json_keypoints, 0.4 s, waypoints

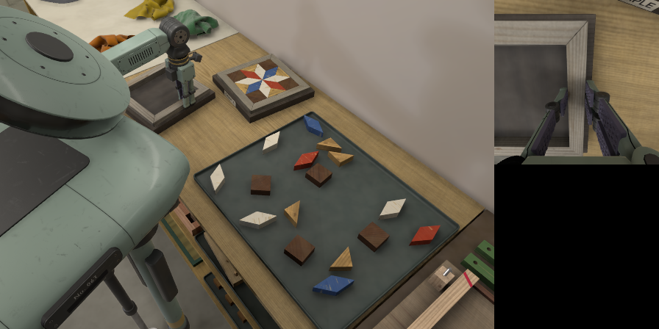R 661 265 53, 0 0 -100, -18 -98 0, 27. Base. Camera -65 -473 882, 54 36 -76, 55 -83 -1
{"arm": {"points": [660.5, 264.7, 173.2, 664.9, 287.8, 53.3, 656.5, 242.1, 53.2]}, "base": [0.0, 0.0, 0.000]}

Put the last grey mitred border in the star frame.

{"arm": {"points": [660.6, 264.2, 171.1, 662.6, 274.0, 51.1, 659.0, 254.3, 51.1]}}
